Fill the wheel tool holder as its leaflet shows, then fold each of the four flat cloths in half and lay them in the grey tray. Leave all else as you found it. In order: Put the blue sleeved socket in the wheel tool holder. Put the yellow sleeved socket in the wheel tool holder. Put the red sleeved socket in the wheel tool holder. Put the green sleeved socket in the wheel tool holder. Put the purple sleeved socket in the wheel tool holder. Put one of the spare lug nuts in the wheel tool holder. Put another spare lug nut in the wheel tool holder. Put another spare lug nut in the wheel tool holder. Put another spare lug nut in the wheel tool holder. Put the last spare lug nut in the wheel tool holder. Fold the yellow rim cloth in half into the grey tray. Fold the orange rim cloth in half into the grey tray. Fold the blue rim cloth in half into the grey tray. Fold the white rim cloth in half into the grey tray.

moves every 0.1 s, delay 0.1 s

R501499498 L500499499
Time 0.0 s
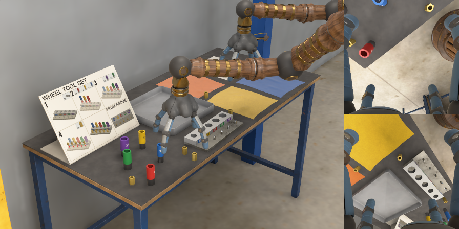C528 R580731794500600500446500416195t500390679i609500679m500609679r391500679e683668808 L509746669500600500554500584195t500610679i610500679m500390679r390500679e611683691

B502500499
R500499499 L501500498 B507501498
B515502496
B522503494
B528504492
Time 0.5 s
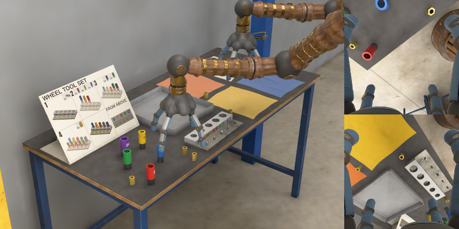C528 R578731797500600500446500416195t500390679i609500679m500609679r391500679e681668810 L506746672500600500554500584195t500610679i610500679m500390679r390500679e609683693

B533505490
B537505489
B539506488
B540506488
B541505487
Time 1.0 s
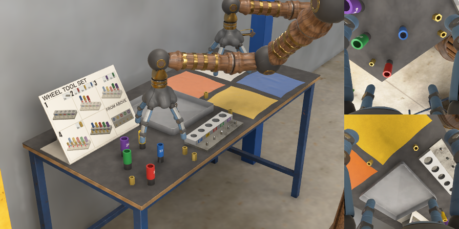C528 R565732810500600500442500418195t500390679i609500679m500609679r391500679e670668818 L488746689500600500558500582195t500610679i610500679m500390679r390500679e593683704

B540505488
B537505489
B533505490
B528504491
B522503493
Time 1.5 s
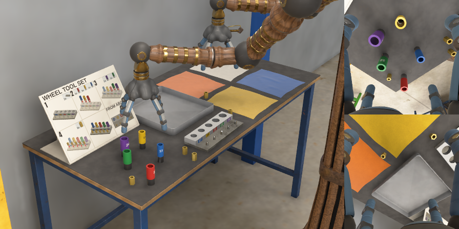C528 R553732825500600500439500421195t500390679i609500679m500609679r391500679e658668828 L471747707500600500561500579195t500610679i610500679m500390679r390500679e576683717

B516502496
B509501498
hold
hold
hold
